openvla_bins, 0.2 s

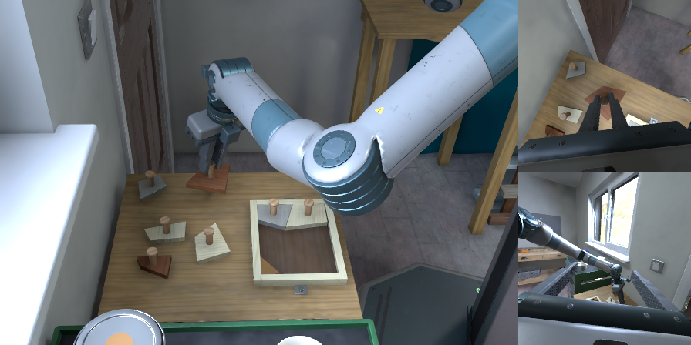R 193 -465 1133, -45 61 -66, -89 -24 39, 128. L -104 -18 1211, -22 57 79, 81 -35 47, 20. Camera 858, 3 -78 -63

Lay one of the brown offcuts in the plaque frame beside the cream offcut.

128 128 128 128 128 128 255 153 137 117 131 86 93 0
